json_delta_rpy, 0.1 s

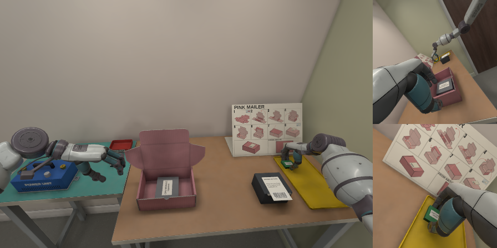R 929 -425 24, 1 0 -100, 97 25 1, 44, tips 22 27 153, 30 90 154, 6 91 154. L 567 359 201, 15 -32 -94, -39 85 -35, 50, tips 21 -23 153, 30 -93 154, 6 -93 155. Base. Head 9 32. Camera 193 14 686, 83 14 -53, 16 -99 0

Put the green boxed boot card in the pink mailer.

{"right": {"grip": 0.24}}
